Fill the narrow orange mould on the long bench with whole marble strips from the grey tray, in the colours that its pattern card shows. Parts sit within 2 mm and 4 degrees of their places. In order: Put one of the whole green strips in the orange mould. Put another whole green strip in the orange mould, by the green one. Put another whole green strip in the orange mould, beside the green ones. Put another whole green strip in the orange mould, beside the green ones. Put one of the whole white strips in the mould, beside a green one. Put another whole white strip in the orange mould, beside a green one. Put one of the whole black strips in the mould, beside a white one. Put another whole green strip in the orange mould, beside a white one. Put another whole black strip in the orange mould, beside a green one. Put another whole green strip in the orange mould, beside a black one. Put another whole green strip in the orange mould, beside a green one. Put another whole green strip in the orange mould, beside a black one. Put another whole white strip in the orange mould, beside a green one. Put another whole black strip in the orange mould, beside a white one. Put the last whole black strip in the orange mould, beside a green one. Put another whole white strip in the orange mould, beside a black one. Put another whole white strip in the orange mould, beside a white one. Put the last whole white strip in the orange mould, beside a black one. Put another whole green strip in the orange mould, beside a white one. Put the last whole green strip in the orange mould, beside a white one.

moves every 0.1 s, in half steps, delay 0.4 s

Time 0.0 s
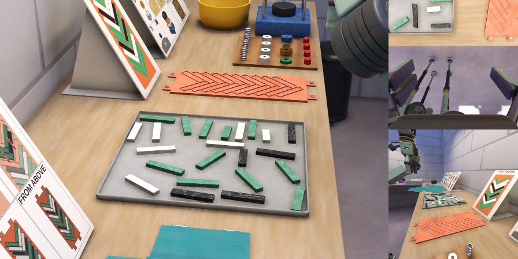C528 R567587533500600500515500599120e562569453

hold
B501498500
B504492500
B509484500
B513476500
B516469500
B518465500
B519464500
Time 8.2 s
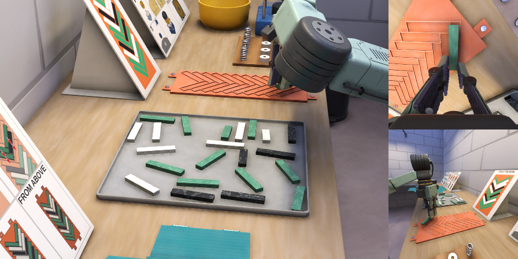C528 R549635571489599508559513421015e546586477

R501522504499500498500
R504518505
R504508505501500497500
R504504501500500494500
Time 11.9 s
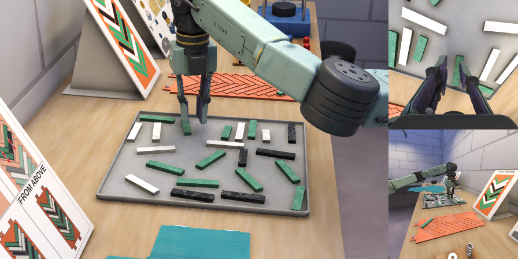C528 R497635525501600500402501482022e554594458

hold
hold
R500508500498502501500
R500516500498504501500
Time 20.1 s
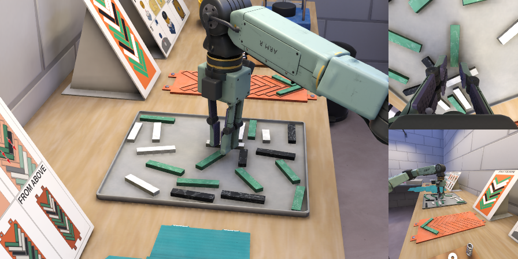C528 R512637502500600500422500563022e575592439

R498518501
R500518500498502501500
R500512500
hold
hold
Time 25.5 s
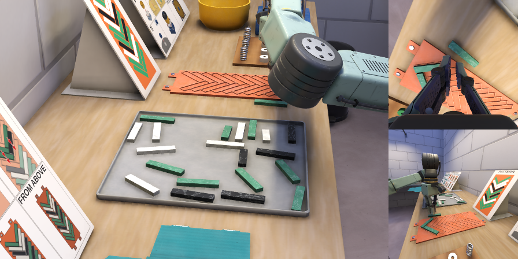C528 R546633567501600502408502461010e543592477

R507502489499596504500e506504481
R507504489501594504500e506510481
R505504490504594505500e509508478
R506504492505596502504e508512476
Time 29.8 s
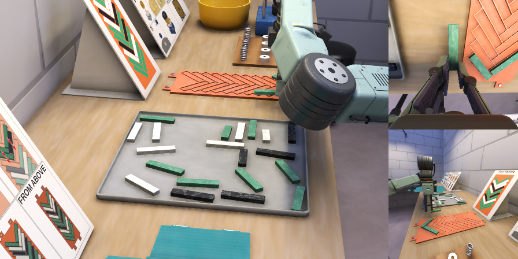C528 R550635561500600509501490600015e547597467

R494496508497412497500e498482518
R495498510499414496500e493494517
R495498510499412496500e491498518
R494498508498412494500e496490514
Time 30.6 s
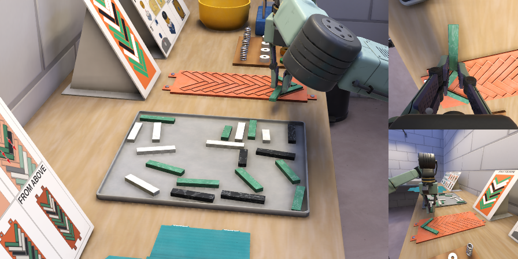C528 R548633564498600502404498528015e549583473

R494500508503412497500e498502501
R494502508503412497500e498504501
R493502511505414496500e496510501
R495502510506414498500e497508499
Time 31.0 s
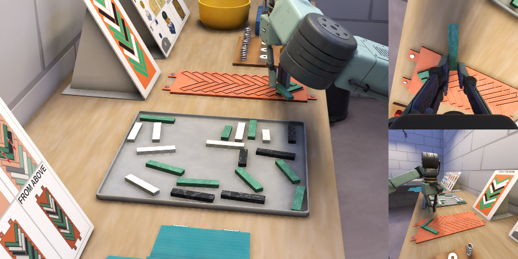C528 R546633567501600503408502462015e547583475

R494502508506412498500e503496497
R494504508504412501500e500500500
R493504509504412501500e499500503
R493504511504412501500e495506504
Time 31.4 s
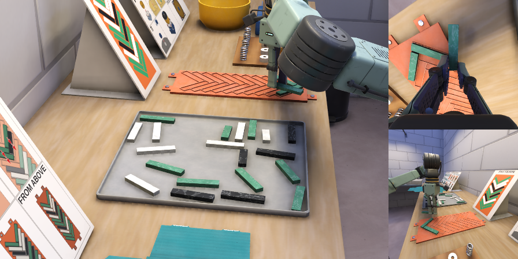C528 R545633569501600506451506413015e547584476

R494504508505416502500e497498510
R496504508503430503500e493506511
R496504506503448501500e491510512
R497508503502472499500
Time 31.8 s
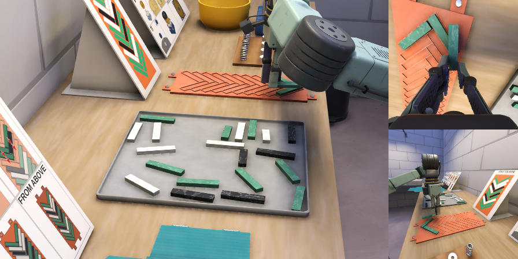C528 R543634571496600509516509402015e547584476

R500508500
R502506499
R500502500
hold
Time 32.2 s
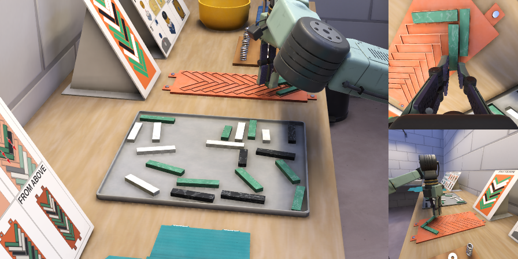C528 R543635572490599508558512419015e545585478

hold
R500510500
R500520500
R501518502502498499500
R503508503501498497500
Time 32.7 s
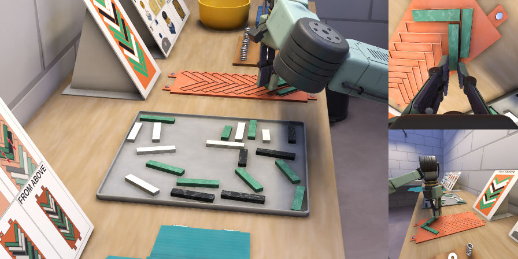C528 R543636572490599508559512420015e545586478

R504504501500500494500
R503506497497500492500
R499504498490500489500
R497504503483500489500
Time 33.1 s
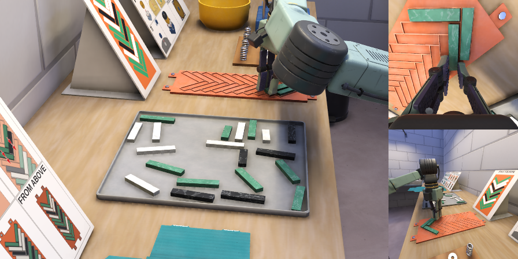C528 R543639573491599508560512421015e545587477

R497504503489500493500
hold
R498502501500500500500
hold
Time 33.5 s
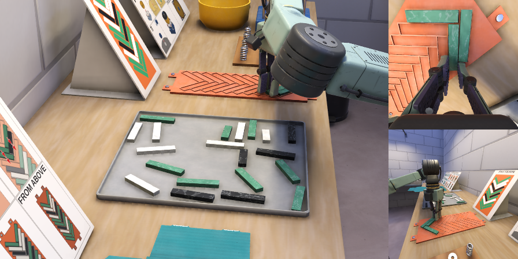C528 R543640572497600505560506421015e544588479

hold
R498502501501500502510
R498502501501500502506
hold
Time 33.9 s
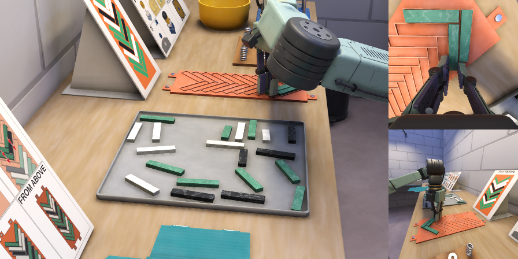C528 R543640573500600500560500420015e543587483

hold
R500498500
R500488500
R497476497
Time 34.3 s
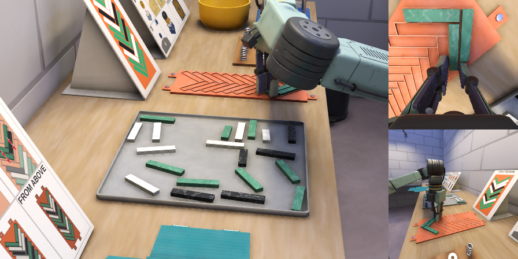C528 R543640573500600500560500420021e543587483

R480472486500508500500
R458474472500518500500
R434476458500528500500
R415480445500538500500e503528467
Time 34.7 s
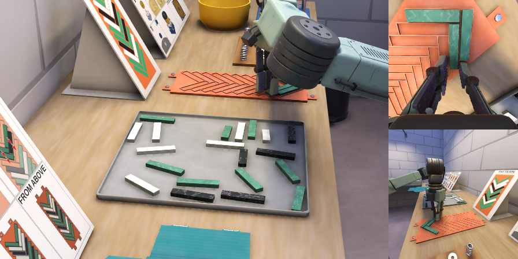C528 R543638573500600500560500420021e543586483

R401486437500542500500
R396492435500544500500e513502470
R398496434498544501500e515494476
R398500432499544503500e505510483
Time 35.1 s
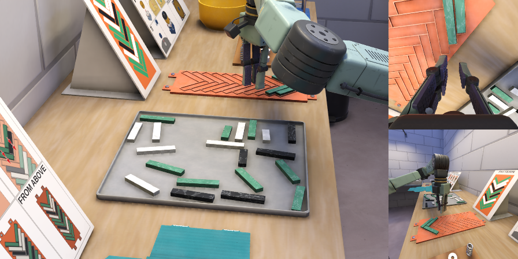C528 R532633565500600500546500411021e545587478

R396510433499546503500e502512489
R401516437499544503500e503494497
R418520448499536503500e499498503
R440520464501524502500
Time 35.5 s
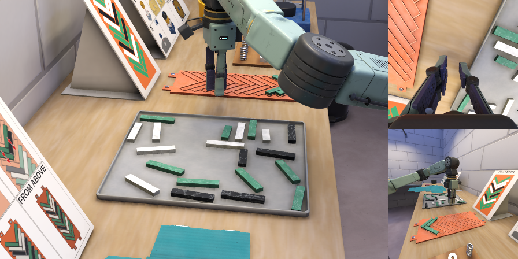C528 R509631551501600500514500401021e546590472

R468518482501514502500
R489514493
hold
R501502502
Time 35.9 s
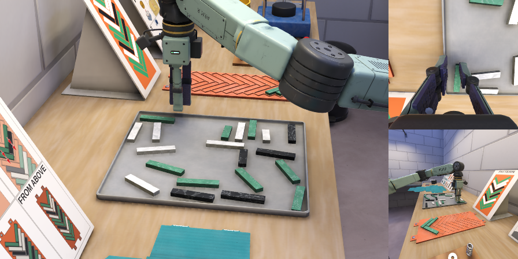C528 R490634539501600500485500401021e547591471

hold
hold
R503510501
R503518501498498501500
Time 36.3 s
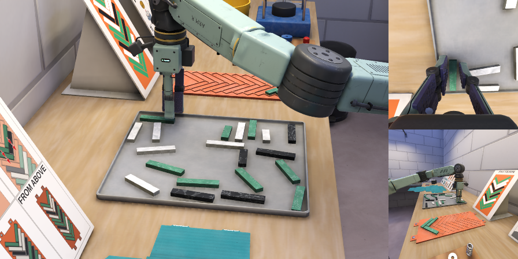C528 R487637537500600500481500402021e546593470

R503518501
R501512502
R500506500
hold
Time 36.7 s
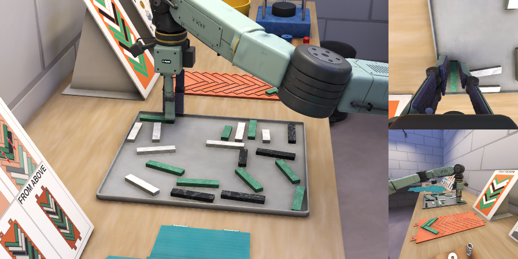C528 R488638537500600500481500402021e546593470

R500500500500500500479
hold
hold
hold
